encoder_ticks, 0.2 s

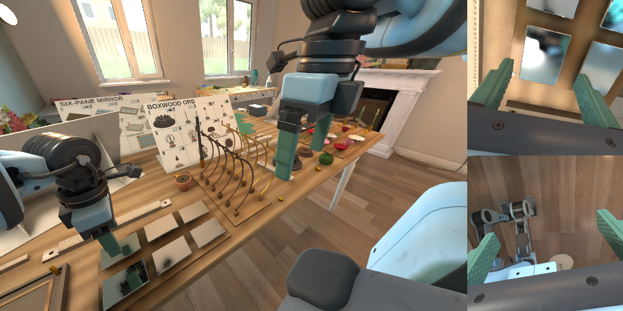R joints 40 122 39 126 141 -99 51, 307 -304 273, 0 0 -100, 0 -100 0, 110. L joints 144 1 -107 68 -68 82 -34, 575 -30 66, 0 0 -100, -99 12 0, 69. Torso joints 247. Base. Head -45 30. Camera 225 -64 404, 61 -61 -50, -71 -71 0
2504,3438,2487,3479,3651,922,2626,110,3683,2059,836,2824,1274,2984,1664,69,247,0,0,2048,1536,2389

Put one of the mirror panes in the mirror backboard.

2503,3438,2488,3479,3651,922,2626,110,3678,2059,834,2826,1271,2979,1665,69,247,0,0,2048,1537,2389
